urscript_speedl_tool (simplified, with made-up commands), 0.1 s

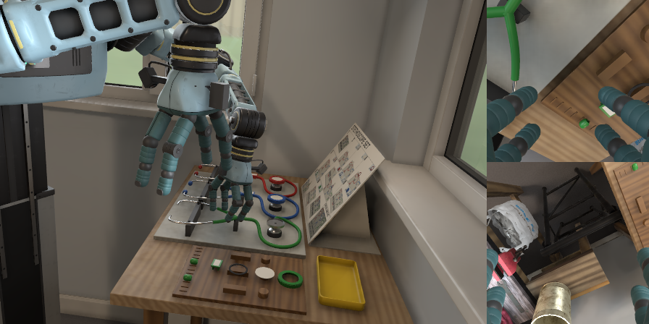R -58 188 522, 0 100 0, 55 0 84, 112, tips 19 -66 131, 19 66 131, -19 66 131, -19 -66 131. L -1 425 901, -14 98 -11, 60 -1 -80, 50, tips 19 33 131, 19 -33 131, -19 -33 131, -19 33 131. Base. Camera 522, 3 31 95, 100 -9 0

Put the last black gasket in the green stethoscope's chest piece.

right: speedl(in_tool([0.000, 0.000, 0.000, 0.00, 0.00, 0.00]), a=5)
right: rq_move(0)
right: set_thumb([0.000, 0.000, 0.000])
right: set_index([0.000, 0.000, 0.000])
right: set_middle([0.000, 0.000, 0.000])
right: set_ring([0.000, 0.000, 0.000])
left: speedl(in_tool([0.001, 0.107, 0.037, 0.08, 0.22, 0.63]), a=5)
left: rq_move(142)
left: set_thumb([0.000, 0.000, 0.000])
left: set_index([0.000, 0.000, 0.000])
left: set_middle([0.000, 0.000, 0.000])
left: set_ring([0.000, 0.000, 0.000])
set_base([0.000, 0.000, 0.00])
